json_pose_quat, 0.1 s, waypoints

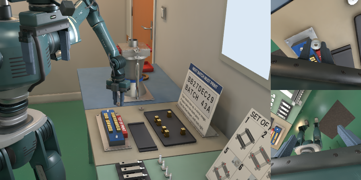R 370 -192 519, 0 0 -100, 0 -100 0, 110. L 138 521 78, 0 1 -100, 100 4 0, 25. Base. Camera 887 -752 749, -42 82 -38, 89 46 0
{"right": {"position": [0.370, -0.192, 0.519], "rotation": [0.000, -1.000, 0.000, 0.000], "gripper": 0.110}, "left": {"position": [0.138, 0.521, 0.078], "rotation": [0.003, -0.693, -0.721, -0.002], "gripper": 0.025}, "base": [0.000, 0.000, 0.000]}

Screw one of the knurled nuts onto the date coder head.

{"left": {"position": [0.115, 0.493, 0.077], "rotation": [0.004, -0.417, -0.909, -0.001], "gripper": 0.002}, "base": [0.001, 0.000, -0.001]}
